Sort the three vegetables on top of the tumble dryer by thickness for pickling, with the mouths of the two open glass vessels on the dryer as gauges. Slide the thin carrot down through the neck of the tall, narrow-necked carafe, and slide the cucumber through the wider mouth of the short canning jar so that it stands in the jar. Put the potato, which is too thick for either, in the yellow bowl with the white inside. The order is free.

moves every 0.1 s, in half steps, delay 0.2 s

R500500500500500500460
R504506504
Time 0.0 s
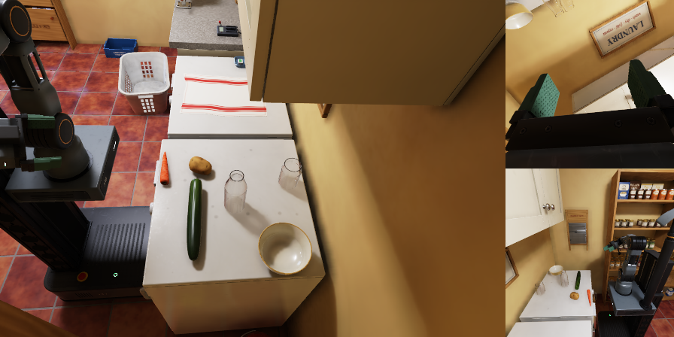C551 R401641371582536545464470588094e361603430

R509514509498496500500
R519528517492490502500
R526544526486484503500
R530552532482478503500
R530552532478472503500
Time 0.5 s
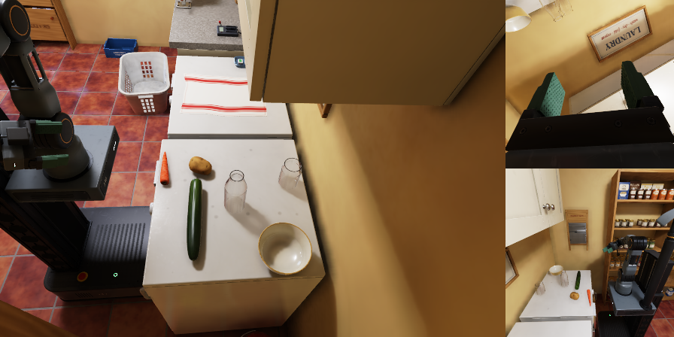C551 R404645374579538548460473588073e360603431

R528552532478470503500
R528552532478470503500
R528552530478472503500
R528552528476472505500
R528554530476470505500
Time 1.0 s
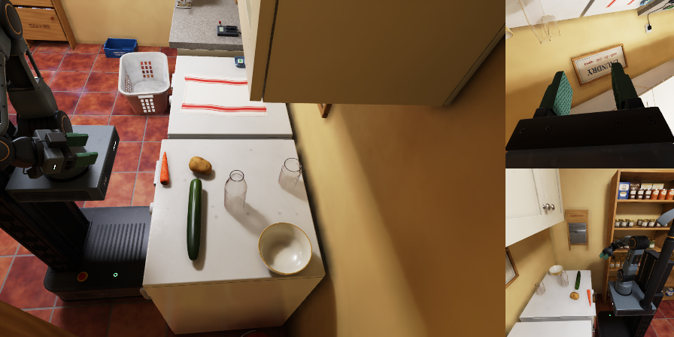C551 R412659382565550558439488579054e357603429

R528552530476470503500
R528552528476470503500
R528552528478472503500
R528554528478472505500
R528552528476472505500
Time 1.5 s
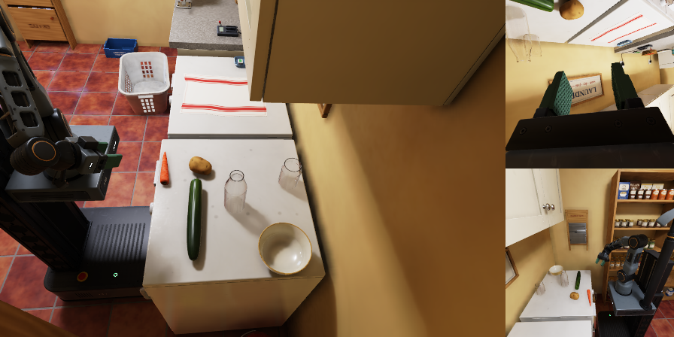C551 R419671389549563560422501563054e356602423

R528552528476470503500
R526552528478470503500
R528552526478472503500
R528550526476472503500
R528550526476470503500
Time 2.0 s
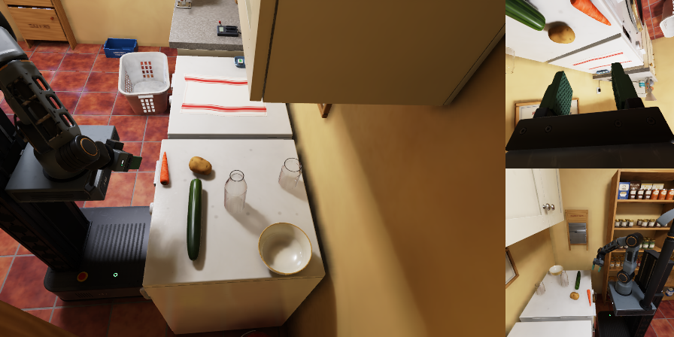C551 R427687397529578556407509536054e360601416

R529552524476470503500
R529552524478472503500
R529552524478472503500
R527552524478470503500
R525554524476470503500
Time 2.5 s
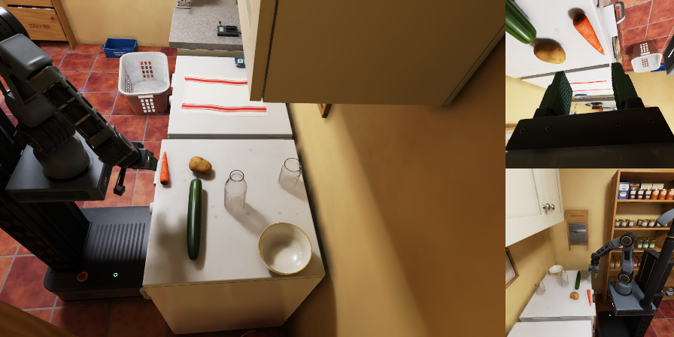C551 R435701404514589544401511508054e369602411

R523556523478474503500
R523560523482478501500
R517552519488484501500
R507536512494490500500
R500518506
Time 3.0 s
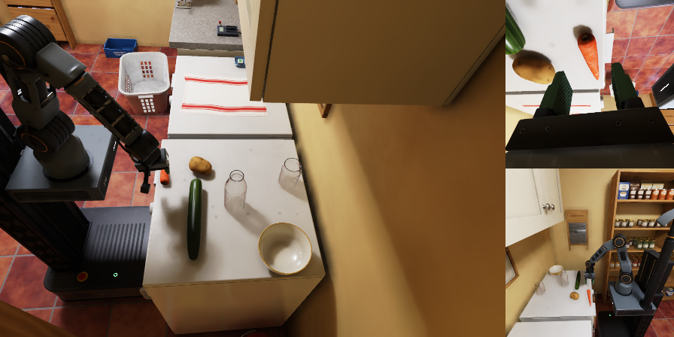C551 R442716410503596528402508483054e383605409

hold
hold
R502500500
R502510502
R502524506
R499544514
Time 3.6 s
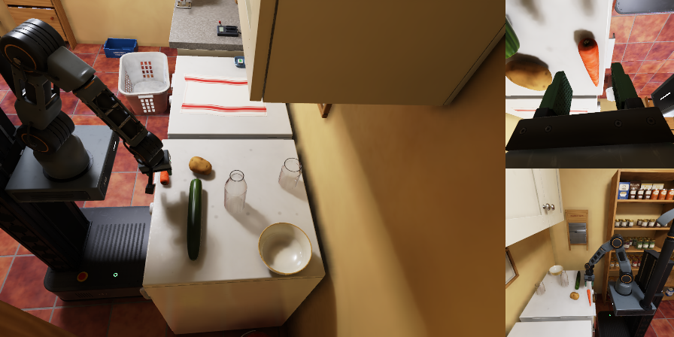C551 R442719411502596527402508480054e388607409

R499560518
R501562518
R501552514498502500460
R499534510498502500460
R500518506500500500460
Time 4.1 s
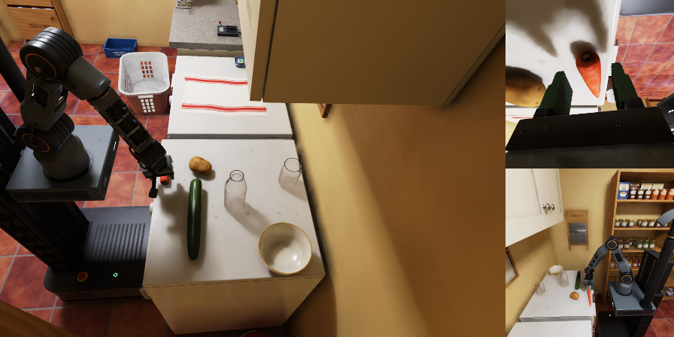C551 R442731415502596527402508480054e398611409

hold
R500502500500500500460
R500500500500500500460
R500500500500500500467
hold
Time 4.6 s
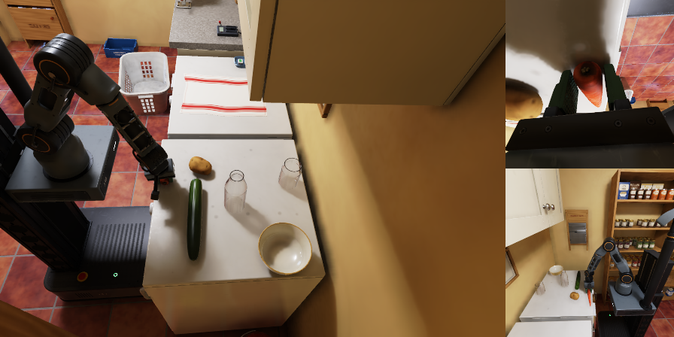C551 R442736416502597526402507481033e402614409

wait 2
R500492500
R500480500
R502454494496498498500
R505430488492496496500
R510418473485492489500
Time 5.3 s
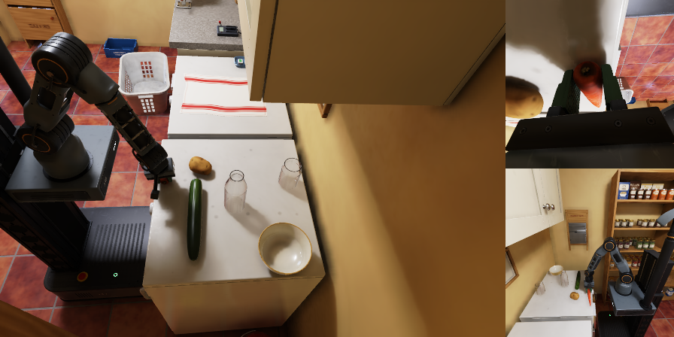C551 R443734416502597526402508481031e401613409

R517418457475490484500
R524430443471488482500
R528440436469486482500
R530446432469486482500
R534446430467486482500
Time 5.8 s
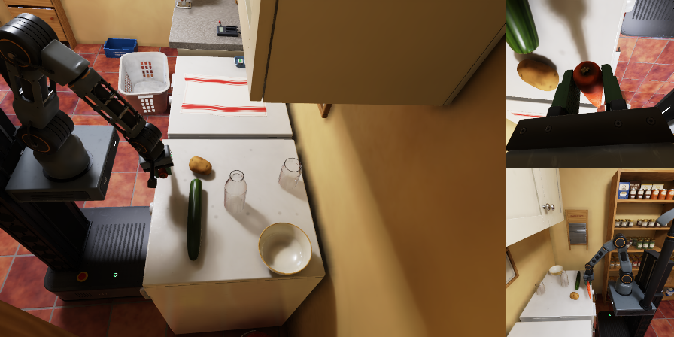C551 R446715407511599510405514472031e382605412

R542446434467486482500
R550444443469486482500
R555440451469486480500
R557436457469486480500
R558436465469486482500
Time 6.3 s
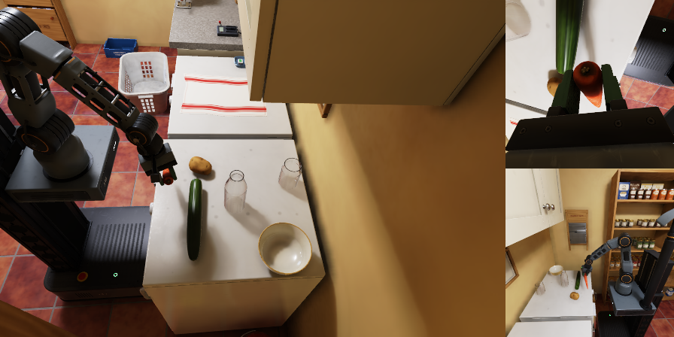C551 R455700390527595485412518456031e375603412

R562434472469486482500
R564434476467486480500
R563434480467486480500
R565434486469486480500
R567434492469486482500
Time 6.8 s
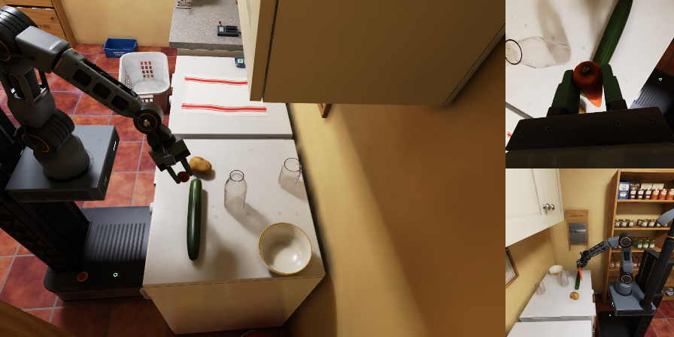C551 R470683381546582464422517440031e374603413

R568434498469486482500
R568436506469486480500
R567438516469486480500
R567440524469486482500
R568442534469486482500
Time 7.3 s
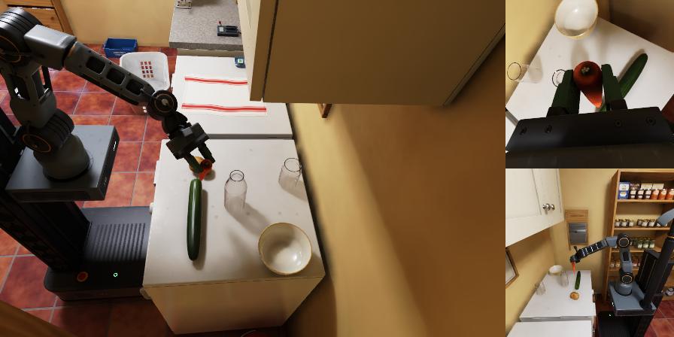C551 R486668380561563452431512428031e379604413

R568448542471486482500
R565462546477488485500
R557478544485492491500
R536496528492496496500
R513508511
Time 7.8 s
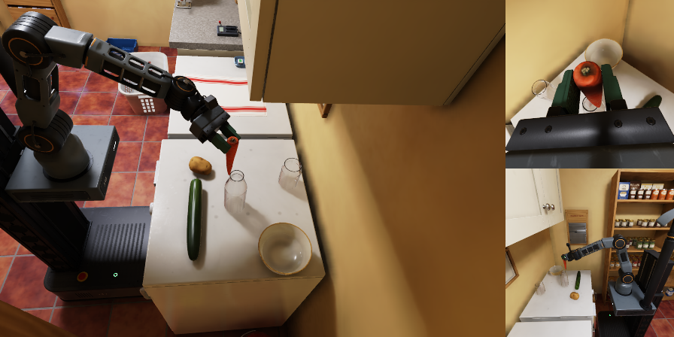C551 R505652389576536446442501419031e387606416

R500508500
hold
hold
hold
R500506498
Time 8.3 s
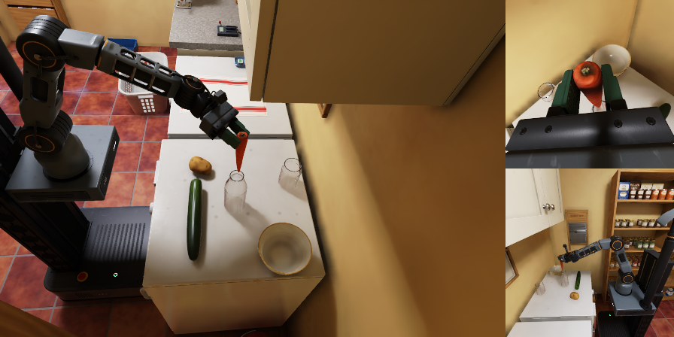C551 R509653393578533446444499417031e391608417

R500516498
R498532498
R496544498500500502500
R496558496
R496564496
R498566498
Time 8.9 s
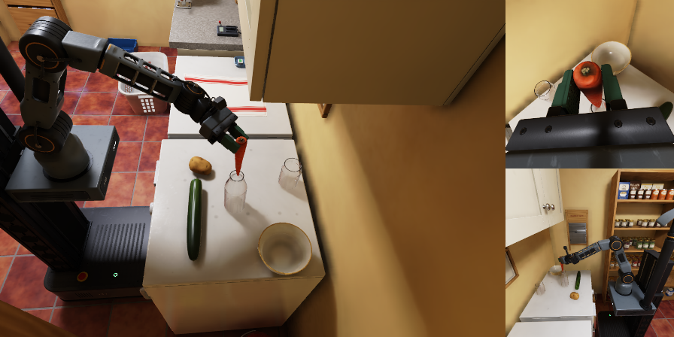C551 R509658392578533446443499418031e393608417

R498564500
R500560502
R498556500
R498550500
R498544500
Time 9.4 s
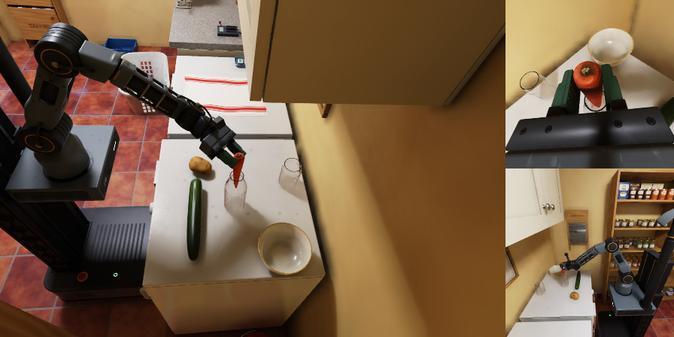C551 R509675392578533446444499417031e400612417

R500536500
R500530500
R500518500
R498512500
hold
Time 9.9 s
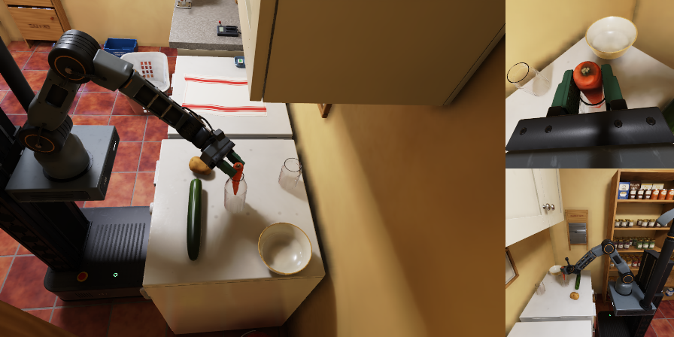C551 R509686392578533447444499417031e405615417

R500502500
hold
hold
R500498500500502500522
hold
hold
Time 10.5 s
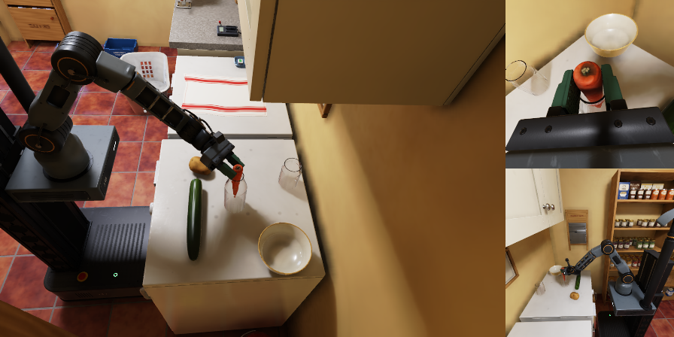C551 R509688392578533447444499417031e406616417

hold
hold
hold
hold
hold
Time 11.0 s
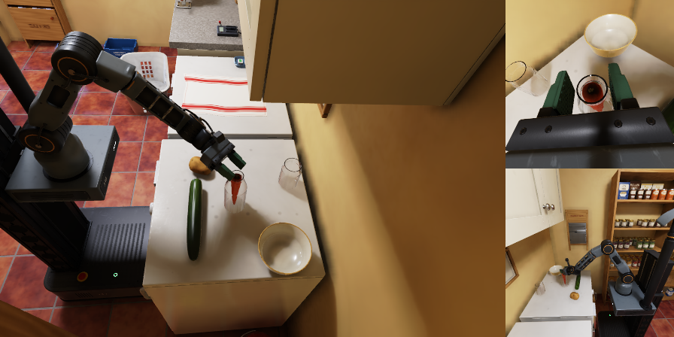C551 R509687392577533446443499418052e406616417

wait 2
R496496504
R490492507
R473484520500498502500
R458480533502498506500
R447490549509496517500
R442508557515496525538
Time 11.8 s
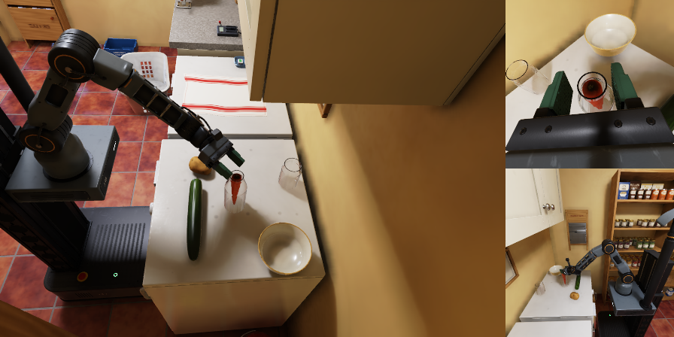C551 R507686393577533446443499418053e404614418

R444524557518494531500
R449536555518494533500
R453542555520494533500
R455544555520494531500
R457546553518494531500
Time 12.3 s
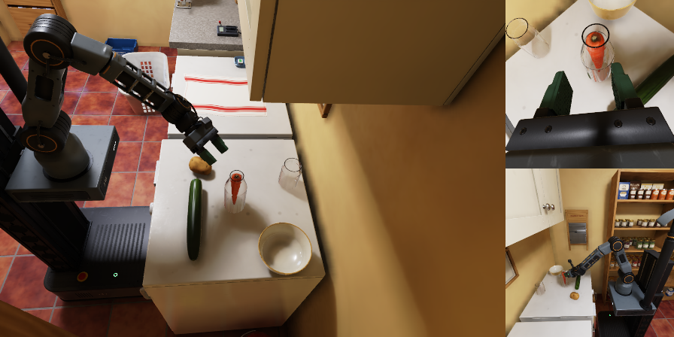C551 R493687406571553454447497415053e392608420

R457548549518494531500
R459550550518494531500
R459550550518494531500
R461552548518494531500
R463554546520494531500
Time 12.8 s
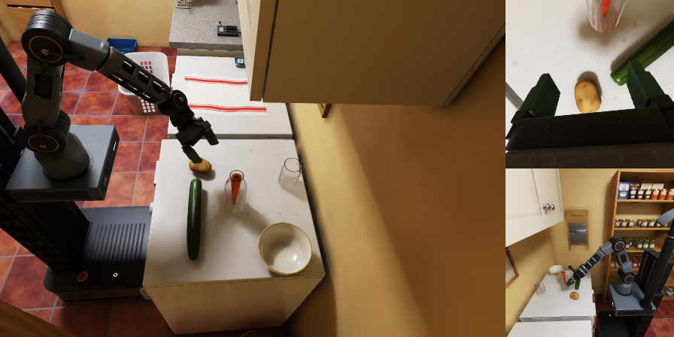C551 R481701421553579469453497412091e391608422

R469558540518494529500
R478558531515494525500
R489548517509496517500
R498530504506500508500
hold
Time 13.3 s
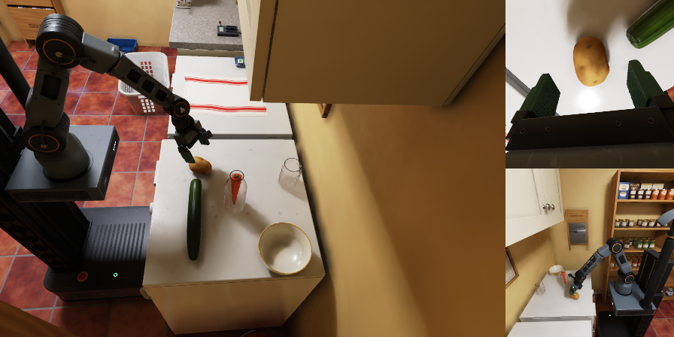C551 R472715432532593485458499409091e397611425

hold
R500500500
hold
R500502500
R502512498
R504526496
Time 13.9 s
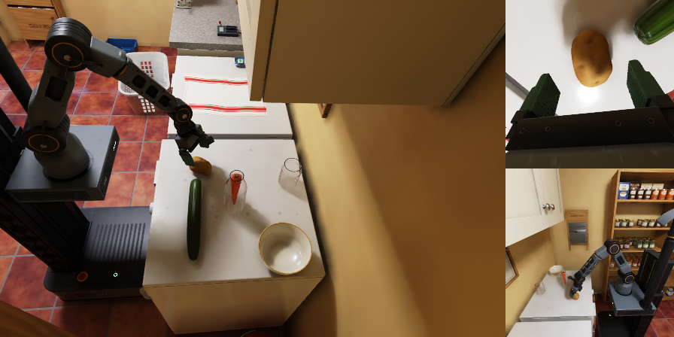C551 R472719432529595487458500409091e400612425

R510546495
R515562491500502500500
R515562491
R514552493500500500460
R508534494500500500460
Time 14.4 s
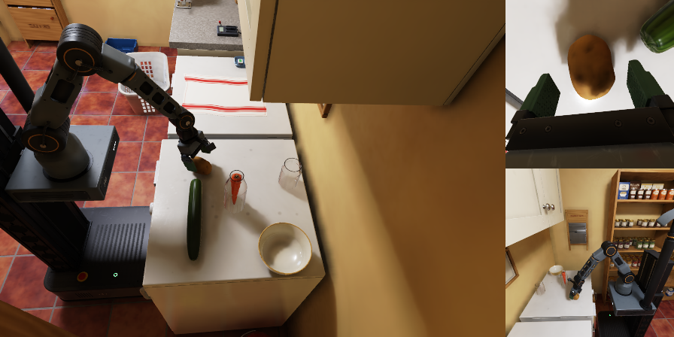C551 R474728431528595487458500409091e406617426

R506518496500500500460
R502506500
R500502500500500500460
R500500500500500500460
R500500500500500500460
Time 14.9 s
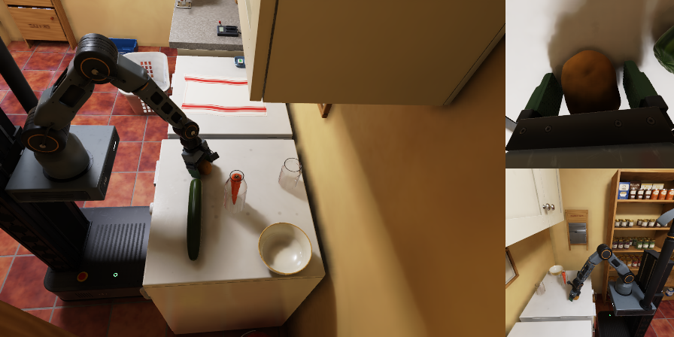C551 R476736430528595487458500409077e412622426

R500500500500500500490
R500500500500500500490
R500500500500500500490
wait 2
R500492500
R500480500
R500452494
R501426486500500498500
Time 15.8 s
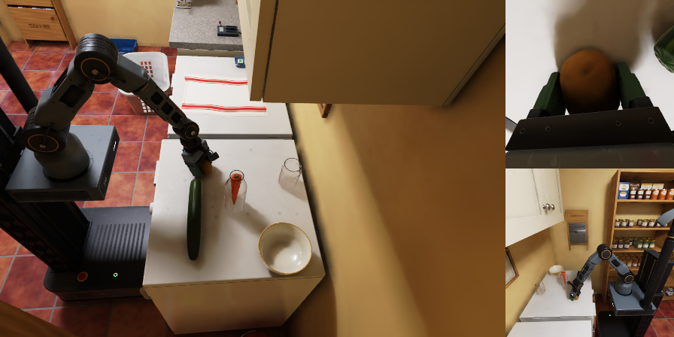C551 R476736430528595487458500409065e412622426

R500408468498500494500
R499408448496498492500
R499414426495498490500
R499424414495498488500
R502436406495498488500
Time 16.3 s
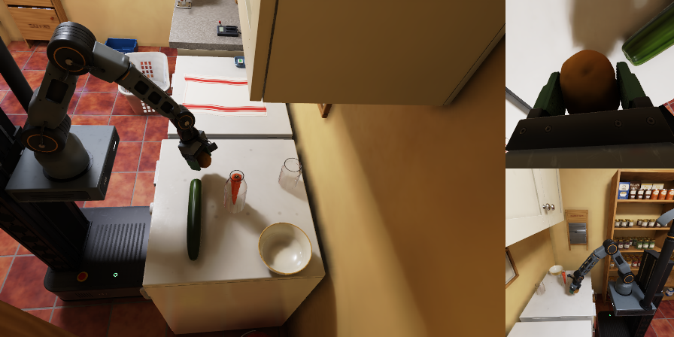C551 R476717424532594486458500409065e400612422

R510446400495498488500
R524456395493498488500
R536464396493498488500
R548474399495498488500
R558482401495498486500
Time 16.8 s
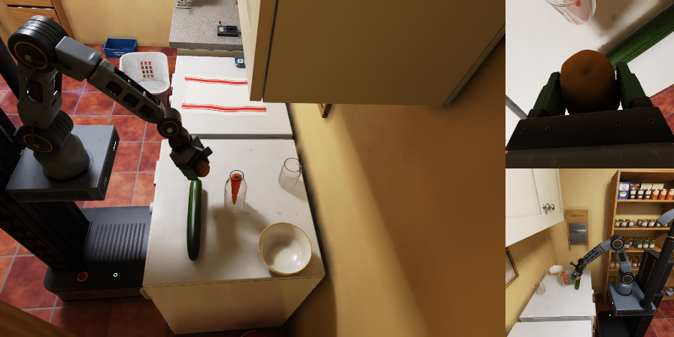C551 R478701399542589482461501408065e389607413

R566488402495498486500
R572494406495498488500
R578500411493498488500
R583504417493498486500
R589506425495498486500
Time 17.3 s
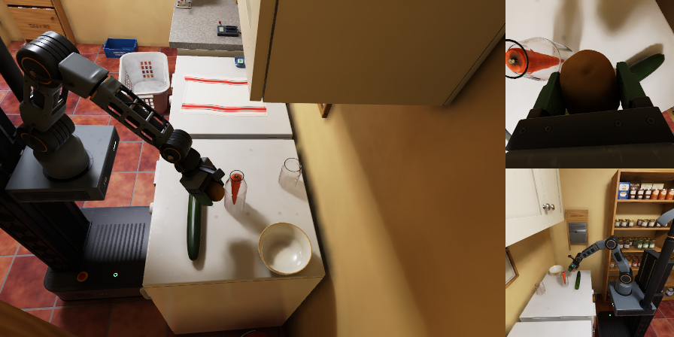C551 R493697373552583480463501407065e398612404

R596508434495498486500
R603512448495498486500
R609516461495498488500
R608520471495498488500
R603526480495498488500
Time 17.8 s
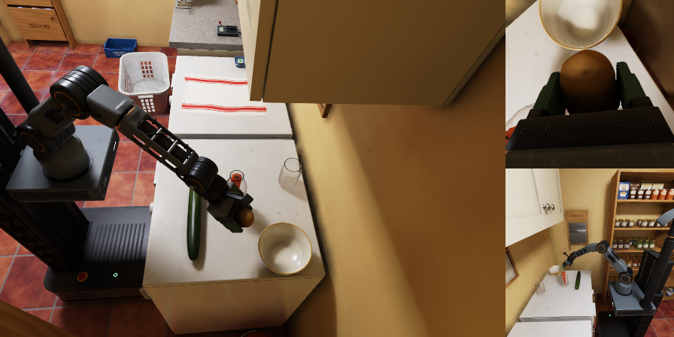C551 R516698355562575477465500406065e414626395

R585530487
R565534492498500494500
R540530496
R520522499
R506510502
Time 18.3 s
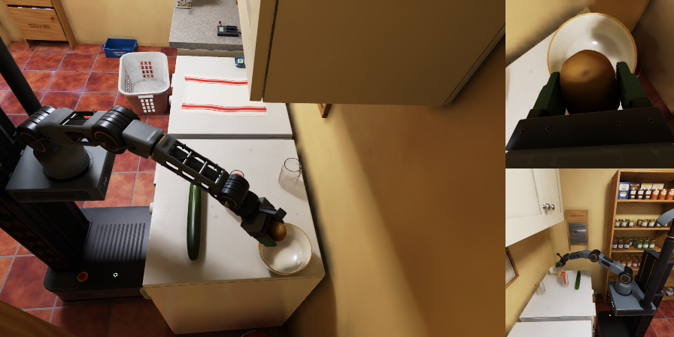C551 R540704349567570475466500406065e429650390

R502504502
hold
hold
R502510500
R504524498
